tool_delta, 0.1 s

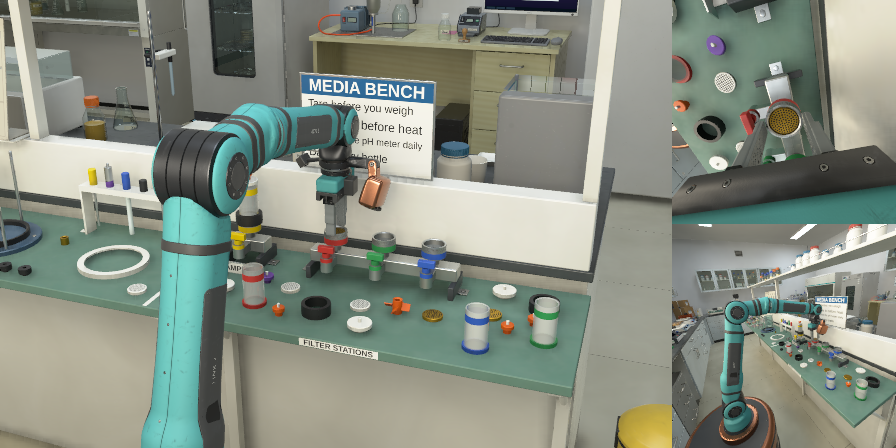R -8 679 1629, 0 100 0, 36 0 93, 50. Camera 796, 0 38 92, 100 1 0

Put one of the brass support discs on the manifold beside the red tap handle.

R500500501500500500505
